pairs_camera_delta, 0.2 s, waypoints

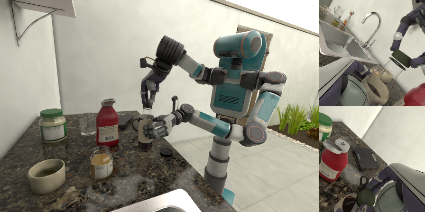R -46 -17 603, -7 96 26, -50 -27 83, 30, tips 16 22 122, 25 67 123, 7 67 122, -8 29 64, -17 31 56. L -55 83 629, -98 18 -3, -8 -27 96, 55, tips 16 -12 123, 22 -82 123, 3 -82 123, -12 -81 120, -28 -78 107. Camera 355, 7 -96 -26

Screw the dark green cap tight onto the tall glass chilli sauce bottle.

R: position x=+0 y=+2 z=-1 rotation rx=-0.3 ry=+5.7 rz=+1.5 grip=-13 thumb thumb_x=+1 thumb_y=+4 thumb_z=-1 index index_x=+0 index_y=-2 index_z=+0 middle middle_x=+0 middle_y=-1 middle_z=+0 little little_x=+1 little_y=+0 little_z=+1 | L: position x=+0 y=+0 z=-1 rotation rx=-0.1 ry=-0.1 rz=-0.1 grip=-15 thumb thumb_x=-2 thumb_y=-32 thumb_z=-9 index index_x=-1 index_y=+19 index_z=-2 middle middle_x=+1 middle_y=+11 middle_z=-2 ring ring_x=+1 ring_y=+7 ring_z=+0 little little_x=+0 little_y=+0 little_z=+0
